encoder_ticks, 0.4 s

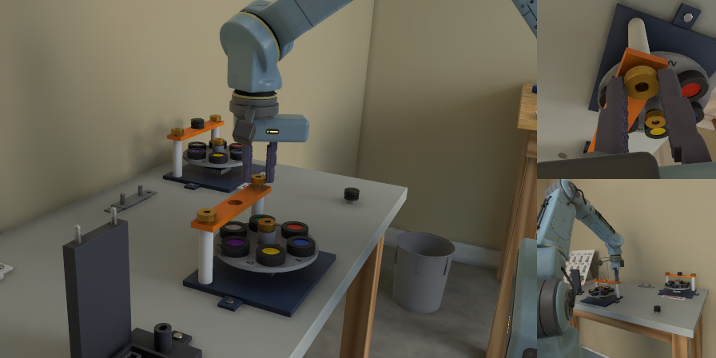R joints -43 39 -35 95 8 64 39, 564 179 114, 0 -1 -100, -85 -53 0, 21. Torso joints 506. Base. Camera 224 867 367, 39 -86 -32, -90 -43 5
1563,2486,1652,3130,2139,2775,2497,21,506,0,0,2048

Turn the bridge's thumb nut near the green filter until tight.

1463,2548,1458,3139,2267,2842,2962,16,506,0,0,2048
